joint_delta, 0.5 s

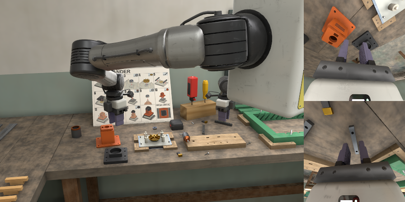R joints 73 49 -113 91 76 -55 30, 488 -324 39, 0 0 -100, 32 -95 0, 26. L joints 81 30 -110 73 90 -64 -36, 606 217 119, 0 0 -100, -99 -17 0, 32. Torso joints 486. Base. Camera -354 673 564, 79 -53 -32, -56 -83 -2

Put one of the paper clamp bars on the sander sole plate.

R476485502467498519489500 B500500500
